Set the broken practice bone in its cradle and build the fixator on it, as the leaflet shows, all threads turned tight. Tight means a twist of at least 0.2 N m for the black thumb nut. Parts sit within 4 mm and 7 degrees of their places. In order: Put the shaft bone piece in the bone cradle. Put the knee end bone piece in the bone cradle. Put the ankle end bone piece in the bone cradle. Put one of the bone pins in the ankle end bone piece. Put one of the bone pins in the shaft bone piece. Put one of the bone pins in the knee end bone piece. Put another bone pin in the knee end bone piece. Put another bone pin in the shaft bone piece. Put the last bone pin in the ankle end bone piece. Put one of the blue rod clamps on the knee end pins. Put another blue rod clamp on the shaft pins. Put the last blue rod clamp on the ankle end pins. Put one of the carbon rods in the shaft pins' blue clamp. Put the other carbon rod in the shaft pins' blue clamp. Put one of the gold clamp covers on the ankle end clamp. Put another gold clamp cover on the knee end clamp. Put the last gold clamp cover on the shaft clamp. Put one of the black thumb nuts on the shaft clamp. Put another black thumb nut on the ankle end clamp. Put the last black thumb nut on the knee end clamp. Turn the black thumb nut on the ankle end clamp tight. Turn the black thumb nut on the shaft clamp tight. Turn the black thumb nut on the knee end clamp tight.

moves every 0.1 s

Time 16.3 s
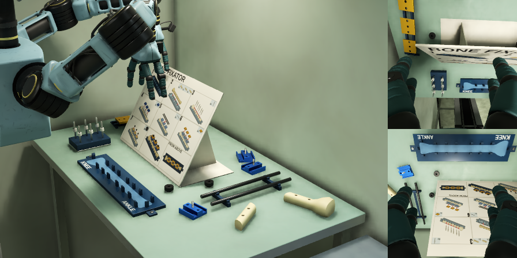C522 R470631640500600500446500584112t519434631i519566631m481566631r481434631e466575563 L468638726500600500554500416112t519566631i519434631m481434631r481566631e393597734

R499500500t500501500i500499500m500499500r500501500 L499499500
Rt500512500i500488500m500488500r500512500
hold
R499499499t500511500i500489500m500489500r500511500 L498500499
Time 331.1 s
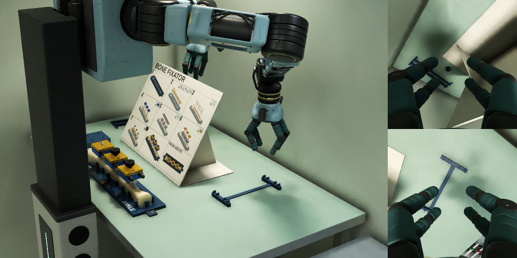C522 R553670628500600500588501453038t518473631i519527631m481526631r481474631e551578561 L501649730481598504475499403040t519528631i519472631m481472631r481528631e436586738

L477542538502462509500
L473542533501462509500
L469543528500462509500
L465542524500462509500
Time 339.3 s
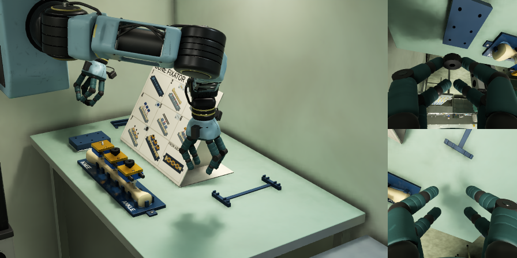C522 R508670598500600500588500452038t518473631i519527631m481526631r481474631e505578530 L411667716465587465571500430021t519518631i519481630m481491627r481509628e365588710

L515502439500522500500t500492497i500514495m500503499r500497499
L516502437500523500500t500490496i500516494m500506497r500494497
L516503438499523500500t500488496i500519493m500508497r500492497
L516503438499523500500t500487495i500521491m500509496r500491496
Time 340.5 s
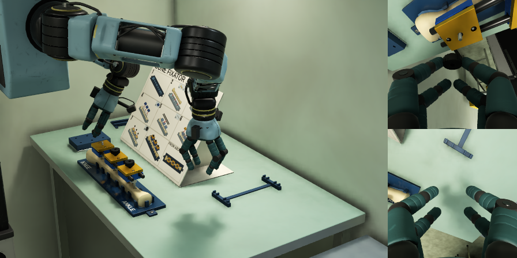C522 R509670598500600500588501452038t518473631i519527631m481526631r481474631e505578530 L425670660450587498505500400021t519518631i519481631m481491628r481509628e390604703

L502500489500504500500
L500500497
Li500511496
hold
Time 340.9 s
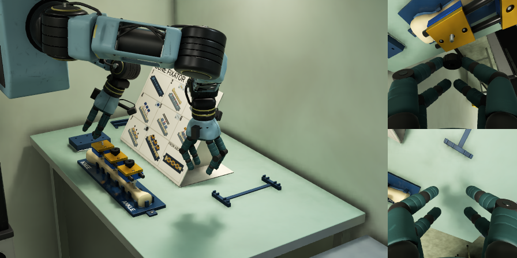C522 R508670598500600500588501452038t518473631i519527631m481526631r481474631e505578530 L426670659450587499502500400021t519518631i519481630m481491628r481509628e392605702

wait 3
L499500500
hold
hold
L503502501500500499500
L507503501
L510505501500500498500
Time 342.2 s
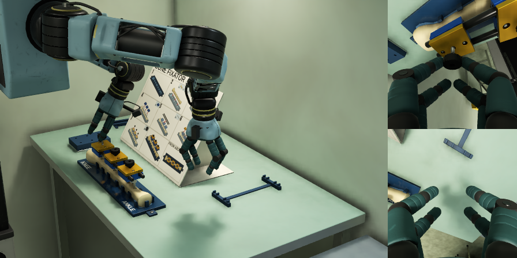C522 R509670598500600500588501452038t518473631i519527631m481526631r481474631e505578530 L430672659452587499503500400021t519518631i519481630m481491628r481509628e394606701

L499504499
L499504499
L499503500
L499503500
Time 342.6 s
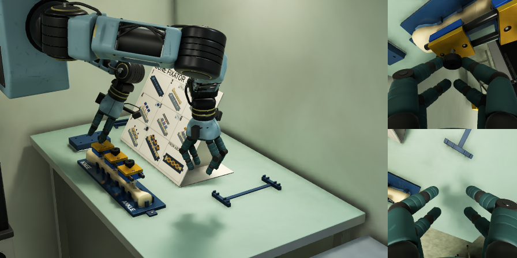C522 R508670598500600500588501452038t518473631i519527631m481526631r481474631e505578530 L430674659452588499503500400021t519518631i519481630m481491628r481509628e394607700

L499503500
L499503500
L499503499
hold
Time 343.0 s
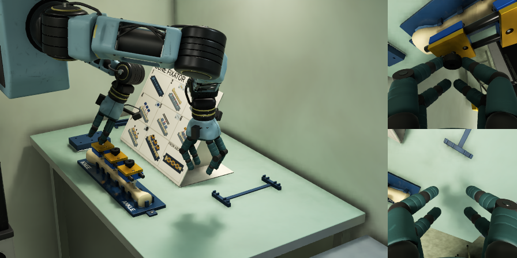C522 R509670598500600500588501452038t518473631i519527631m481526631r481474631e505578530 L430675659452588499503500400021t519518631i519481630m481491628r481509628e394607700

L498501499
hold
hold
Lm500501500r500499500
Lt500497499i500506498
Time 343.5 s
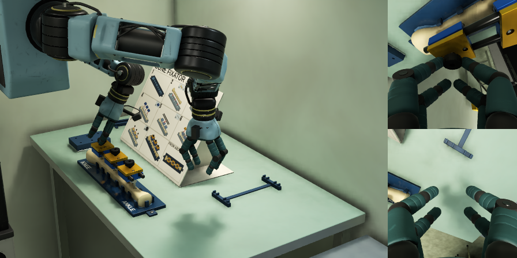C522 R509670598500600500588501452038t518473631i519527631m481526631r481474631e505578530 L429675659452588499503500400021t519519631i519481630m481492628r481509628e394607700

Lt499500500i500501500m500499500r500501500
Lt500502500i500498500m500497500r500503500
Lt500504500i500496500m500495500r500505500
Lt500508500i500491500m500488502r500512502
Lm500487502r500513502
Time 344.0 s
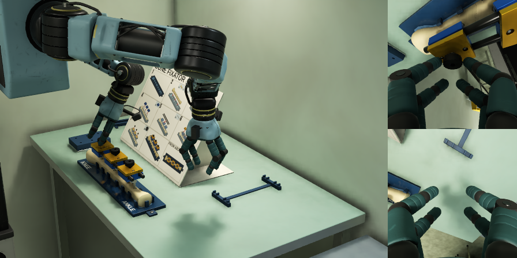C522 R509670598500600500588501452038t518473631i519527631m481526631r481474631e505578530 L429675659452588499503500400033t519525631i519476631m481484628r481516628e394607700

Lt500504500i500495500m500488502r500512502
Lm500492502r500508502
L499497500m500495501
L499491500m500497501r500503501
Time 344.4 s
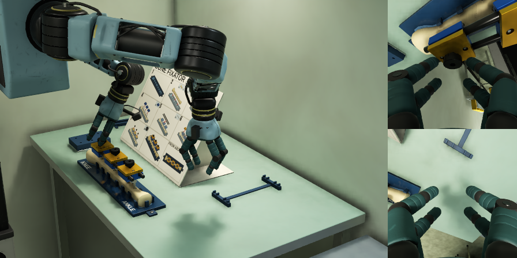C522 R509670598500600500588501452038t518473631i519527631m481526631r481474631e505578530 L429675659452588499503500400038t519527631i519473631m481475630r481526631e394607700

L499484500
L499478500
L499477500e503488506
L499479500m500499500e504487506
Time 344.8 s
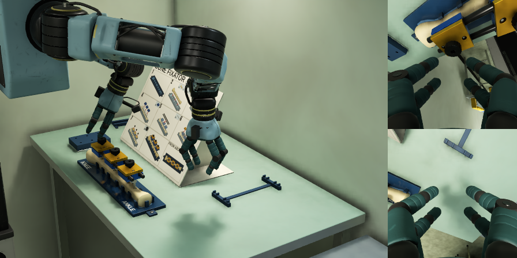C522 R508670598500600500588501452038t518473631i519527631m481526631r481474631e505578530 L429668659452588499502500400038t519527631i519473631m481474631r481527631e394605702

L499485499e505489505
hold
hold
L499499500
hold
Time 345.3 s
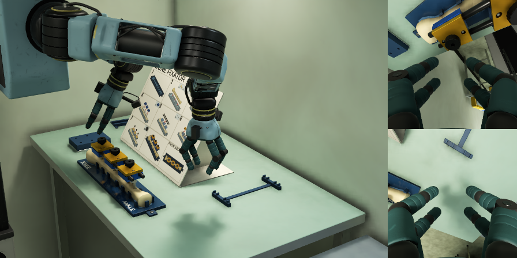C522 R509670598500600500588501452038t518473631i519527631m481526631r481474631e505579530 L430665659452588499503500400038t519527631i519473631m481473631r481527631e395602703

hold
L500493500501493499500t500512500i500488500m500488500r500513500
L500487500501485499500t500516500i500484500m500484500r500516500
L500487501501476498500r500515500
L500492501500469498500i500492500
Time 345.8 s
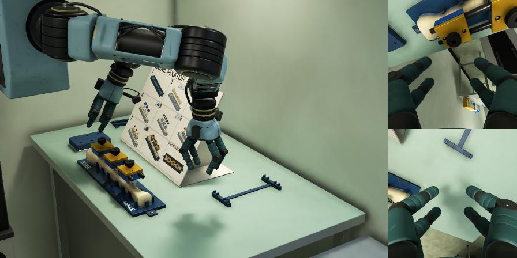C522 R509670598500600500588501452038t518473631i519527631m481526631r481474631e505579530 L430662659453588493516501401064t518541631i519460631m481461631r481539631e392601704

L500497502500464498500
L501499502501461497500
L501499502501460497500
L501500501502459497500
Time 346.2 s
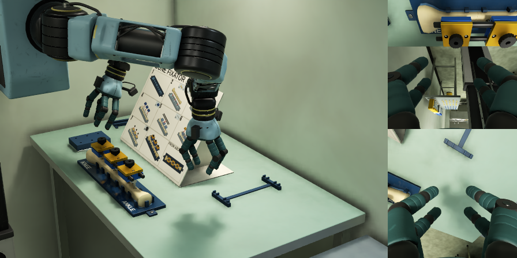C522 R508670598500600500588501452038t518473631i519527631m481526631r481474631e505579530 L431662660463590476556500417069t518543631i519458631m481457631r481543631e384599707

L500500501502459498500
L500500501502459498500
L500499500502460498500
L500499500502460498500
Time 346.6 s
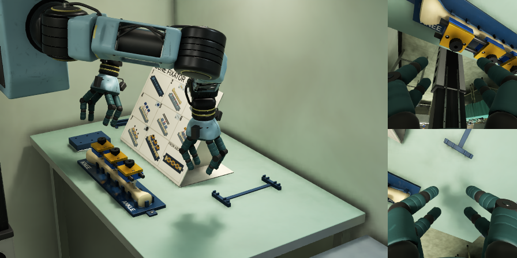C522 R508670598500600500588501452038t518473631i519527631m481526631r481474631e505579530 L431662660480591464588500452069t518543631i519457631m481457631r481543631e373596708

L501499500503459499500
L501500500503459499500
L501500499503459500500
L500502499503460500500
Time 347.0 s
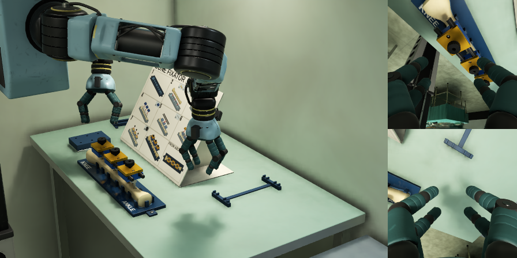C522 R508670598500600500588501452038t518473631i519527631m481526631r481474631e505579530 L433662660499593462600500498069t518543631i519457631m481457631r481543631e364592708

L500510499503461500500
L500519499502463500500
L500526499502468500500
L500527499501474500500
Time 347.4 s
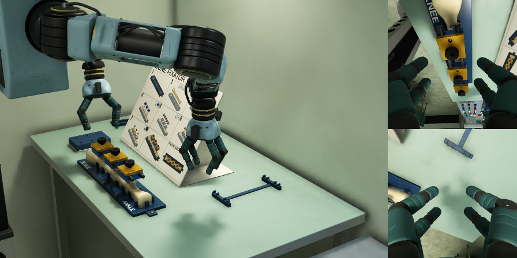C522 R508670598500600500588501452038t518473631i519527631m481526631r481474631e505579530 L433667660514594468592500540069t518543631i519457631m481457631r481543631e359592707

L500520499501484500500
hold
hold
L499500499500499500500
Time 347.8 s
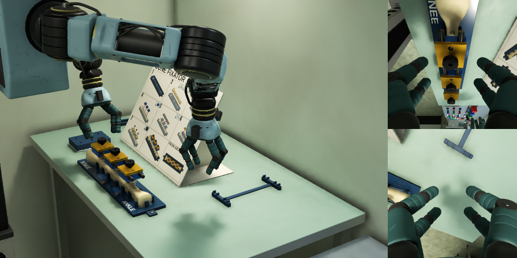C522 R508670598500600500588501452038t518473631i519527631m481526631r481474631e505579530 L434672660518594471585500552069t518543631i519457631m481457631r481543631e359594707

hold
hold
hold
R493493502500494500500t500499500i500501500m500502500r500498500 L500504499
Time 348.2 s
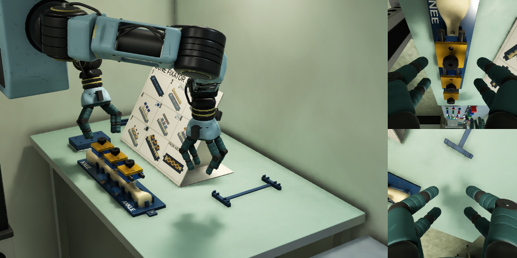C522 R508670598500600500588501452038t518473631i519527631m481526631r481474631e505579530 L433672660518594471585500553069t518543631i519457631m481457631r481543631e359593707

R486488505499486500500 L500508499501500500500
R476488509499477500500 L500511499
R469493512498470500500 L500512499
R463498515498465501500 L500515499
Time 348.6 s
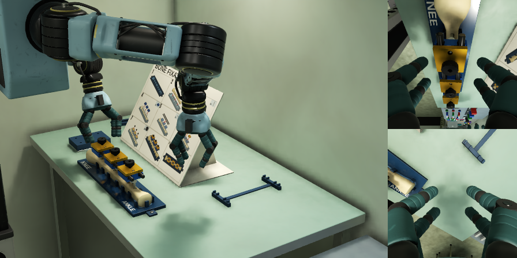C522 R501667601500600499597500477040t518472631i519528631m481528631r481472631e506577533 L434676660518594471585500553069t518543631i519457631m481457631r481543631e360595706

R461499516498462501500 L500518499
R460500516498460500500 L499519500
R459500516498460500500e501498533 L499518499
R459500515498460500500 L499514499
